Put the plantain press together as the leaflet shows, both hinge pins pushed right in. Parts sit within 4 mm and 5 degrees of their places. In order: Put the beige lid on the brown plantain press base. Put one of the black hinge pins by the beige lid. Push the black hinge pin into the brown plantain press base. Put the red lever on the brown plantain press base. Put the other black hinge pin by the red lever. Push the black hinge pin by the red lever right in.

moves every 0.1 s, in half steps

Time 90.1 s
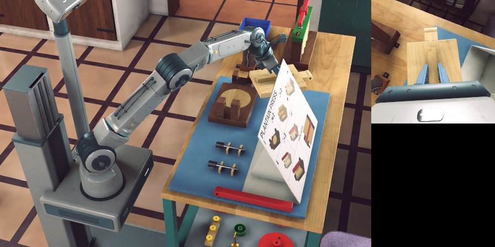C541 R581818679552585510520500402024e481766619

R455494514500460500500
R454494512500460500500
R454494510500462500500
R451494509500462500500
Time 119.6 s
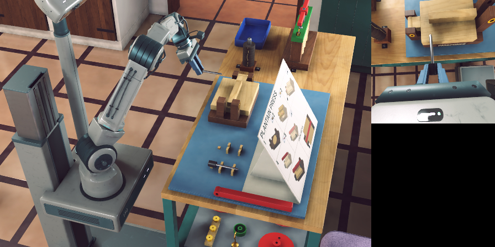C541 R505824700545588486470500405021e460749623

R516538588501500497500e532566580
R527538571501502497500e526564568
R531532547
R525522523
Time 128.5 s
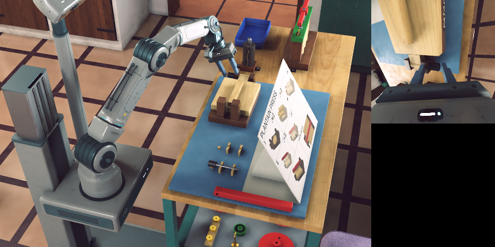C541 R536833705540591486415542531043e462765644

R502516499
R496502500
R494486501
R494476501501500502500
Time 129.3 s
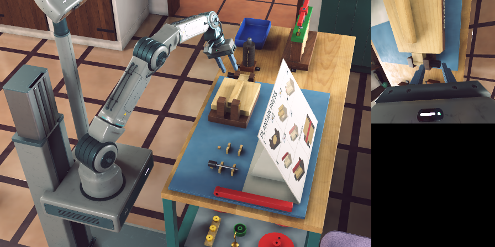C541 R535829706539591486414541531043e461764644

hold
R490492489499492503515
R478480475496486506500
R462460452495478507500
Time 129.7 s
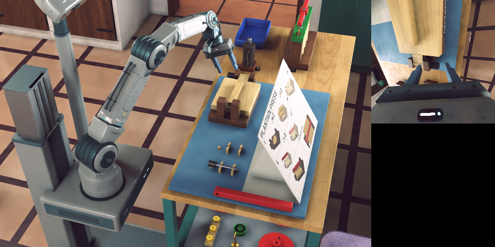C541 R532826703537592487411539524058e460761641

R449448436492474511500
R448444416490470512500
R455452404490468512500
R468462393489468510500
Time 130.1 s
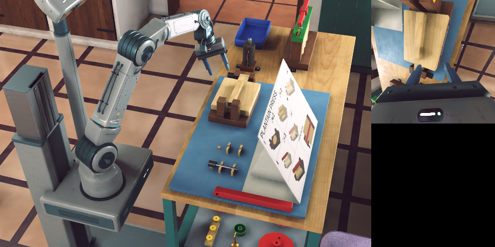C541 R522816685533594489406533502058e452746626

R479470387489468510500
R490480384488470508500
R498488382486470507500
R503494382488472506500
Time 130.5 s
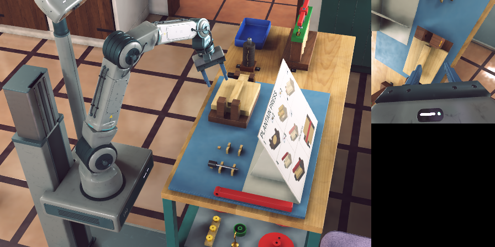C541 R520812661530594488406527478058e443737610

R507502382488472506500
R511508380487472505500
R513512381487472505500
R516514382488474504500
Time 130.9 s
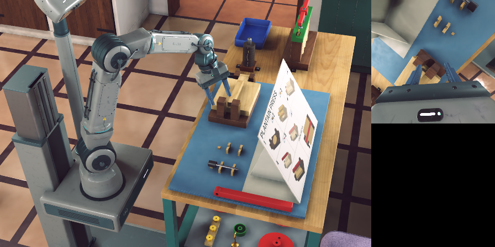C541 R522814637530594486412521458058e436733600

R517518384487474502500
R517522384487474502500
R516526386487474502500
R516528386488474499500
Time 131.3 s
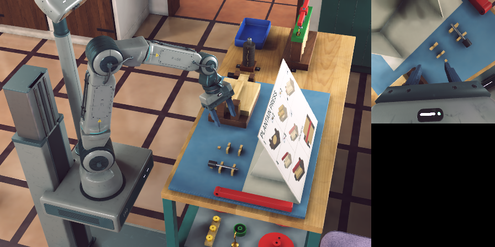C541 R525819613531594484421516441058e432731594

R513530385487472497500
R511532385487472497500
R507534386488472499500
R504534388486472498500
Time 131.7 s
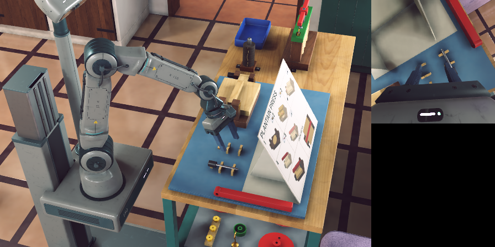C541 R527825592535592483433512427058e430731590

R501534387485472497500
R495530388487470496500
R491528386487468496500
R489520391486466494500
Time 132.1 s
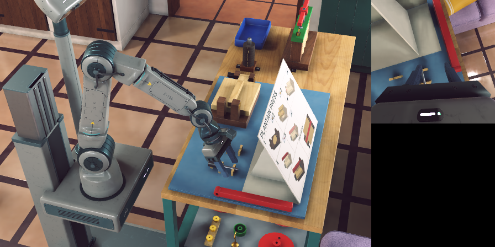C541 R526832566542589482453505412058e429731586

R489514400486468494500
R492508423488476495500
R496504448494484496500
R499502476496490497500
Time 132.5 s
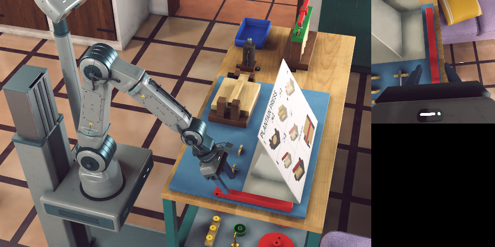C541 R524834552548586484467501405058e429731583

hold
hold
hold
hold
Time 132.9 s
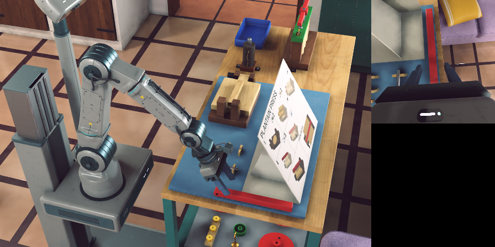C541 R524834552548586484469500405058e429731583

R506512499
R513524500
R515534499
R513536498
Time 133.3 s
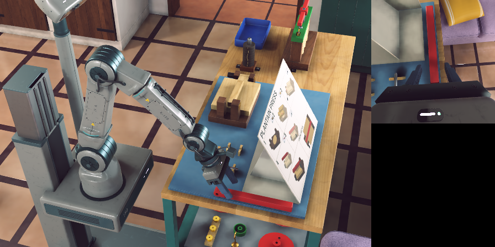C541 R527839552548586484469500405058e434732582

R509534495
R507528496
R505514497
hold
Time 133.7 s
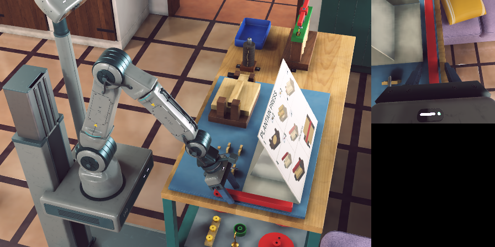C541 R528843551548586484469500405058e439733580

hold
R500500500500500500460
R500500500500500500460
R500500500500500500460
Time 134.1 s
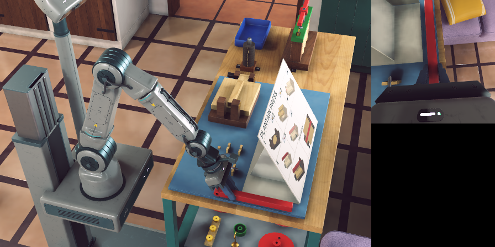C541 R528844551548586484469500405023e439733580

R498498501500500500490
R500498500500500500490
R500500500500500500490
hold
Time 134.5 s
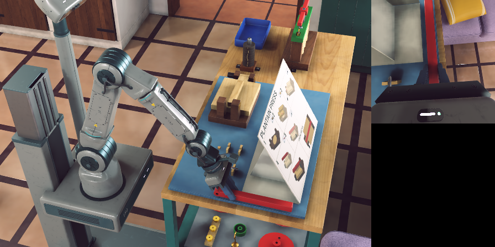C541 R528844551548586484469500405023e439733580

hold
hold
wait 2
R496480500
R484462499
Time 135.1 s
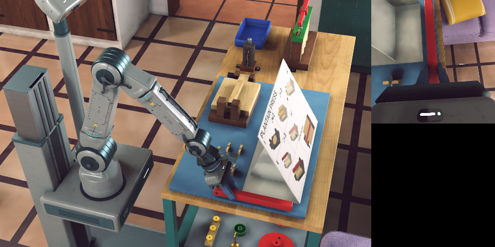C541 R528841551548586484469500405023e438733580

R454446499
R426444500500496500500
R405444503500494500500
R400446511500490500500
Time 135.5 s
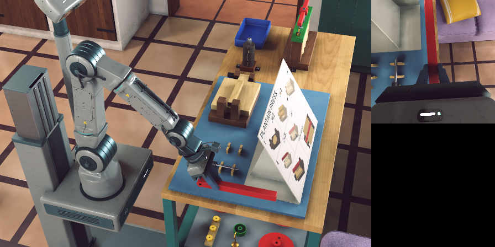C541 R515831552548586485471500404023e420729585

R402448523500486500500
R405448537500480500500
R417452558500472500500
R434458574498464501500e387526513
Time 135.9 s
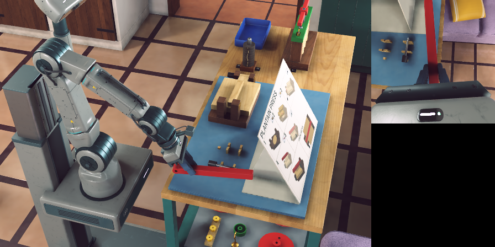C541 R494820561551586494487500401023e393731593

R463466586498460501500
R486474592500460500500
R508482599501460502500
R523486603503460501500
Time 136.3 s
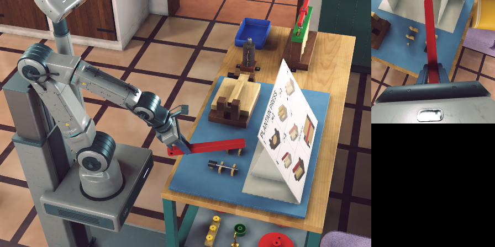C541 R492815581550586507516499401023e381735592

R536488605502460499500
R544490608502458499500
R551492609500460500500
R556494606500460500500
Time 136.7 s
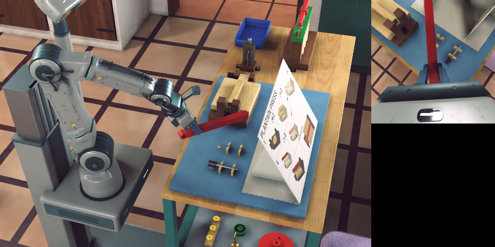C541 R501813602545587521543500410023e390732587

R561494606502462499500
R562494603502462499500
R562494603502462499500
R562494603501462497500
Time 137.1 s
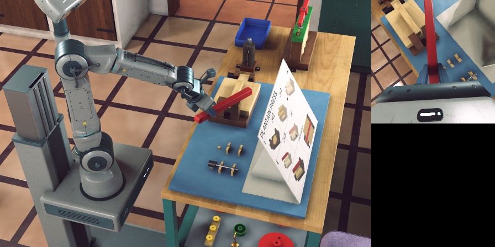C541 R513812623538587533566500424023e409729587

R562496603501464497500
R562496603502464499500
R561496601502462499500
R556500597502462499500
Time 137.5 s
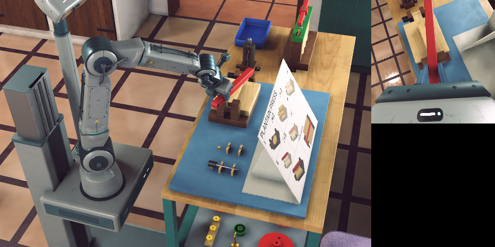C541 R526811644528586542583500445023e428730592

R545508585502462499500
R535516569502466499500
R523518545502474499500
R513516525502484499500
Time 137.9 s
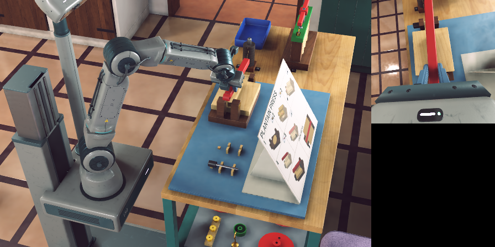C541 R532814656518586547593500464023e444735597

R505508509502492499500
hold
hold
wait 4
R502504508500498500500
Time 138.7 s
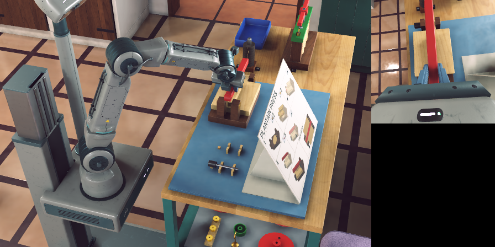C541 R533815657517586548594500466023e446735597

R505510515
R505510515
R503506505
R499508498
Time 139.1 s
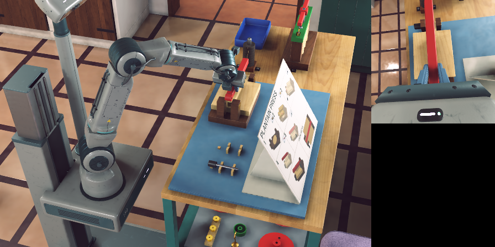C541 R533817659517586548594500467023e448736598

R499514498
R500522500
R500526500
R499528498
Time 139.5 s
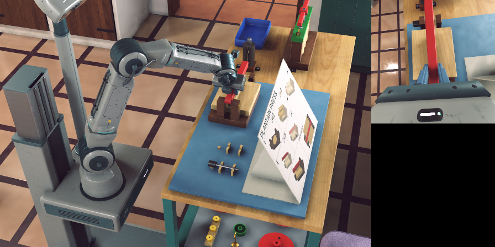C541 R533821659517586548594500467023e449737599

R499522498
R500516500
R500510500
hold
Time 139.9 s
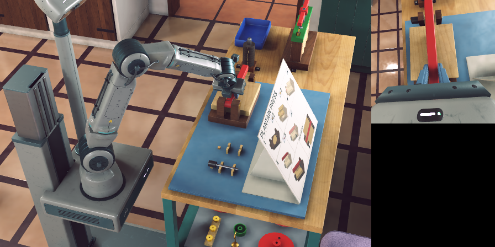C541 R533825659517586548594500467023e451738599

hold
hold
R500502500500500500519
hold
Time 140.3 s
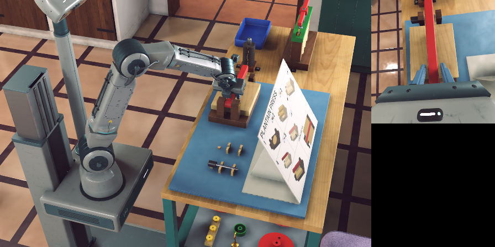C541 R533825659517586548594500467042e451738599

hold
hold
R497490495
R495474485
R493456472500508500504
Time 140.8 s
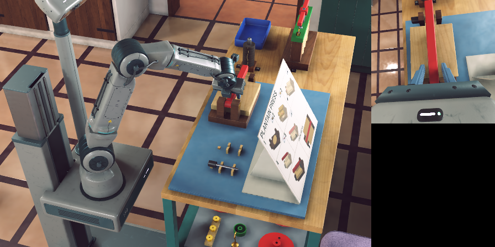C541 R533823658517586548594500467042e449737598

R491444460500520500500
R486442451500532500500
R487444448500536500500
R487458448498538501500
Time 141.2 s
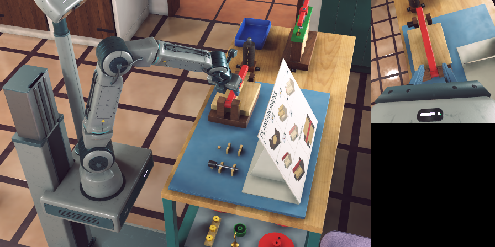C541 R530811649526586544586500449046e437733595

R487474448498538501500
R486494446498540501500
R485510445498540501500
R485524445498538501500
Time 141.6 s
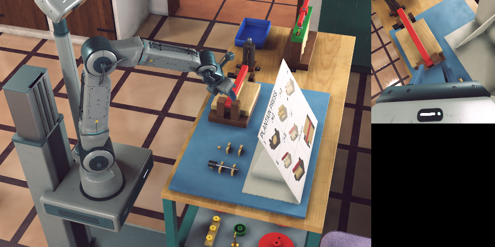C541 R527809638536587534569500427046e427730592

R485534445500538500500
R483540441500540500500
R483544439498540501500
R479542437499538503500
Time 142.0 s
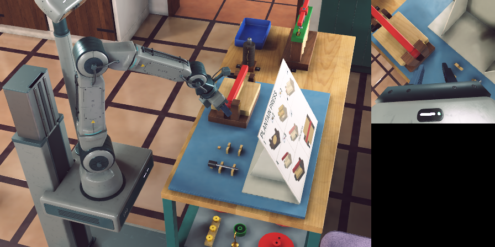C541 R524817626544587523546500411046e422730590

R478538435499538503500
R476530431499540503500
R476524431500540500500
R475522430500538500500
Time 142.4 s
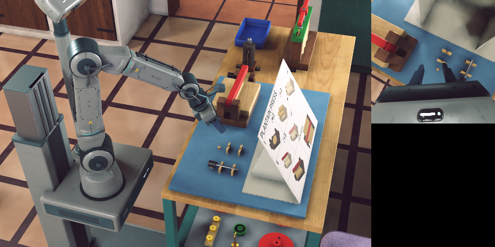C541 R519824612548587510520500402046e417729589

R473522429499538503500
R473522430499540503500
R473526433499540503500
R473528438500538500500
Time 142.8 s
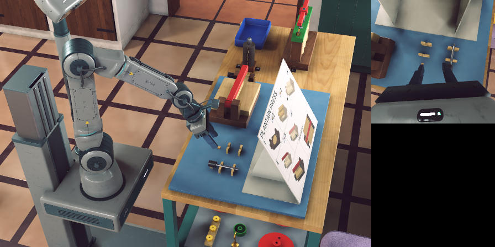C541 R514829598548588496492500400046e414729588

R474524441500536500500
R479518450500530500500
R486512464501522502500
R492506479501512502500
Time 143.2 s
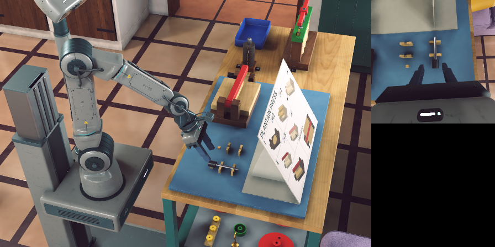C541 R510833588546588486471500404046e413729588

R495502491
R498500496498502501500
hold
hold
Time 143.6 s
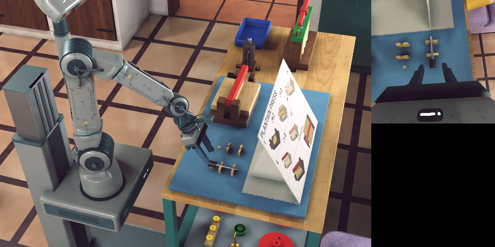C541 R509833586545588485468500405046e413729588

hold
R504514500500502500500
R511530499502506499500
R513540498
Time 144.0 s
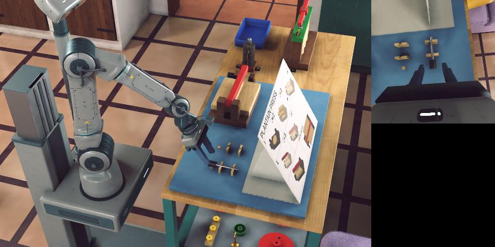C541 R510836586545588484467500406046e416729589

R512538496500504500500
R509534495
R510528497
R504516498
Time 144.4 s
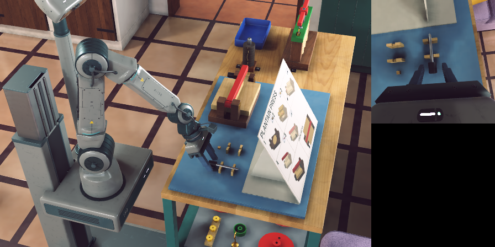C541 R512843586545588483465500406046e424730589

hold
R500500500
R500500500500500500460
R500500500500500500460
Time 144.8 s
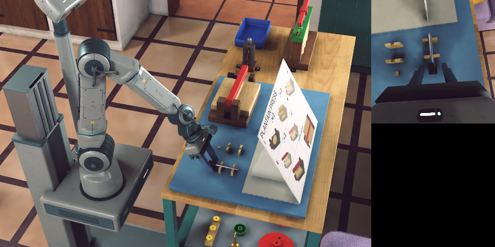C541 R513844585545588483465500406035e425730589

R500498500500500500465
hold
hold
hold
